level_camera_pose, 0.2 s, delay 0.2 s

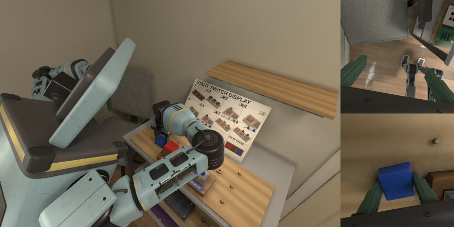R -16 632 592, 0 100 0, 82 0 -58, 56. L -362 536 772, 0 100 0, 74 0 -67, 110. Base. Camera 658, 3 60 80, 100 -5 0
R496658398500600500582500442056 L410634443500600500574500433110 B500500500

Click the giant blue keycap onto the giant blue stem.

R496655398500600500582500442044
